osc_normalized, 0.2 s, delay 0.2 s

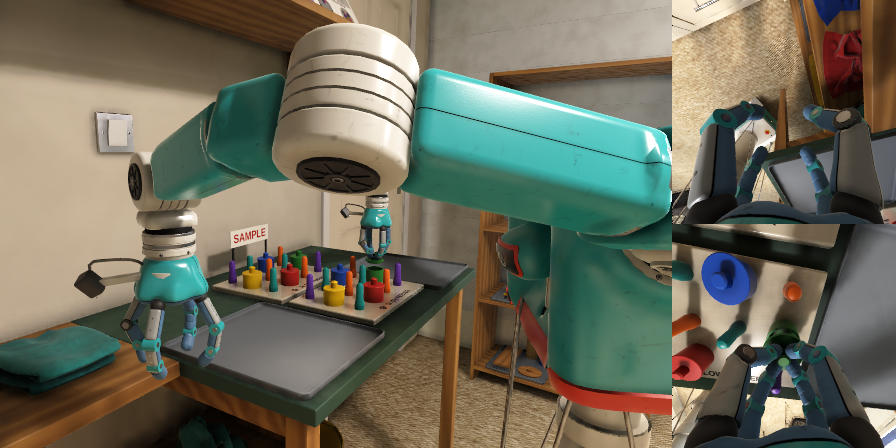R 415 -447 89, 1 0 -100, -81 -58 -1, 9, tips 0 -12 123, 11 0 123, 0 10 123, -11 0 122. L 576 244 111, 0 0 -100, 99 13 0, 60, tips 0 37 123, 37 0 123, 0 -37 123, -37 0 123. Base. Camera 274 709 363, 21 -96 -16, -98 -21 1

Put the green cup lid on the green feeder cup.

[0.003, -0.004, -0.003, 0.000, 0.000, 0.000, 1.00, 0.000, 0.000, 0.000, 0.000, 0.000, 0.000, 0.000, 0.000, 0.000, 0.000, 0.000, 0.000, 0.000, 0.000, 0.000, 0.000, 0.000, 0.000, 0.05, 0.000, 0.000, 0.000, 0.000, 0.000, 0.000, 0.000, 0.000, 0.000, 0.000, 0.000, 0.000, 0.000, 0.000, 0.000]
